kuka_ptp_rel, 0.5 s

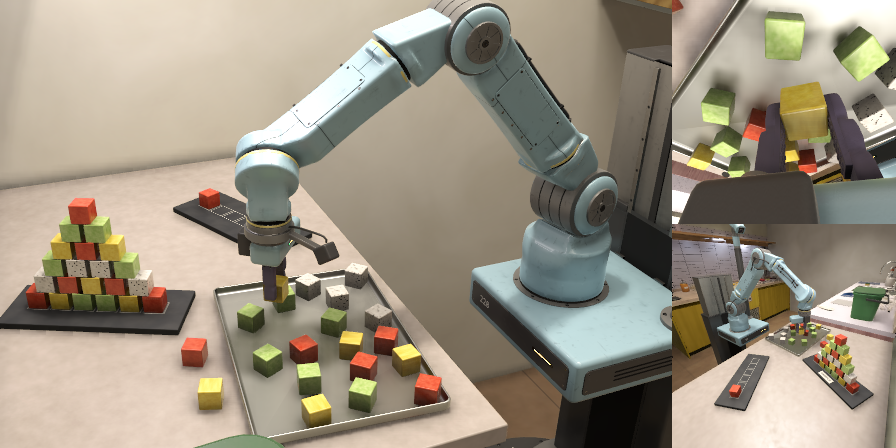R joints -11 36 -11 91 -10 63 18, 611 41 961, 1 0 -100, -59 -80 0, 30. Torso joints 490. Base. Camera 864 959 1543, -32 -83 -45, -93 36 0

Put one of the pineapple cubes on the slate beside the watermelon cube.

PTP_REL {A1 10.97, A2 0.11, A3 -2.12, A4 -1.32, A5 0.94, A6 2.04, A7 -6.89}
GRIP(29.7)
